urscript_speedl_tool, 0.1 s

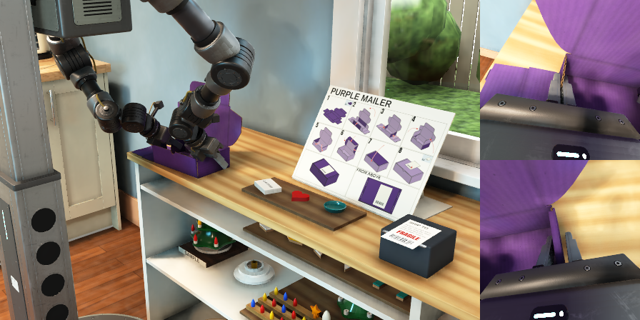R -68 612 1659, 50 76 42, 72 -9 -69, 22. L -218 599 1811, 56 62 55, 70 0 -71, 2. Base. Camera 634, 0 34 94, 100 1 0

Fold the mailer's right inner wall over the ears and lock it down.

speedl(in_tool([0.057, -0.009, -0.053, 0.23, -0.18, 0.23]), a=5) # right
rq_move(211) # right
speedl(in_tool([0.000, 0.000, 0.000, 0.00, 0.00, 0.00]), a=5) # left
rq_move(255) # left
set_base([0.000, 0.000, 0.00])
